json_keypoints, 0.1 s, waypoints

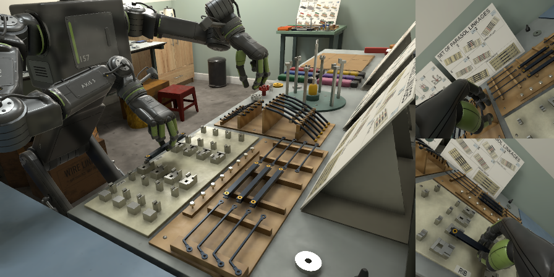R 410 -72 57, 8 1 -100, 100 0 8, 7, tips 15 35 124, 24 57 126, 6 58 125, -10 42 56, -22 42 51. L 541 160 174, 0 0 -100, -100 -1 0, 14, tips 15 -32 124, 24 -61 125, 6 -61 125, -10 -40 66, -21 -39 59. Base. Camera 934 -618 420, -52 74 -43, 83 56 -6
{"right": {"points": [399.9, -73.2, 176.7, 396.5, -72.1, 56.0, 423.3, -72.1, 58.3], "thumb": [15.0, 35.4, 123.9], "index": [23.6, 56.8, 125.7], "middle": [6.5, 57.6, 125.0], "ring": [-10.1, 42.3, 55.9], "little": [-22.1, 42.2, 50.8]}, "left": {"points": [541.6, 160.5, 294.3, 524.6, 160.2, 174.3, 558.2, 160.5, 174.2], "thumb": [15.0, -32.3, 124.3], "index": [23.7, -61.0, 125.4], "middle": [5.8, -61.0, 125.5], "ring": [-10.0, -40.2, 66.5], "little": [-21.0, -39.5, 59.4]}, "base": [0.0, 0.0, 0.000]}

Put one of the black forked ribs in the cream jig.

{"right": {"points": [375.6, -72.3, 163.9, 373.8, -71.7, 43.5, 393.8, -71.5, 44.9], "thumb": [16.9, 49.1, 119.3], "index": [22.9, 49.7, 123.1], "middle": [6.0, 51.7, 122.5], "ring": [-10.2, 42.5, 55.8], "little": [-21.6, 41.8, 51.1]}, "left": {"points": [541.8, 160.7, 293.7, 524.6, 160.8, 173.7, 558.7, 160.8, 173.7], "thumb": [15.2, -32.3, 124.3], "index": [23.9, -60.9, 125.6], "middle": [5.8, -61.2, 125.6], "ring": [-10.0, -40.0, 66.9], "little": [-21.3, -39.4, 59.8]}, "base": [-0.6, 0.9, 0.001]}
